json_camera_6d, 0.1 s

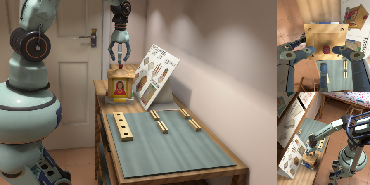R -99 -173 1304, -6 93 36, 90 20 -38, 50, tips 0 -33 147, 28 16 147, -29 17 147. Base. Camera 533, 6 -93 -35
{"arm": {"position": [-0.099, -0.173, 1.304], "rotation": [0.425, -0.300, 0.854, 0.903, 0.202, -0.379], "gripper": 0.050, "thumb": [0.000, -0.033, 0.147], "index": [0.028, 0.016, 0.147], "middle": [-0.029, 0.017, 0.147]}, "base": [0.000, 0.000, 0.000]}

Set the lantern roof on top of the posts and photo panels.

{"arm": {"position": [-0.124, -0.204, 1.284], "rotation": [0.425, -0.297, 0.855, 0.903, 0.203, -0.378], "gripper": 0.064, "thumb": [0.000, -0.038, 0.147], "index": [0.032, 0.019, 0.147], "middle": [-0.033, 0.019, 0.147]}, "base": [0.000, 0.000, 0.000]}
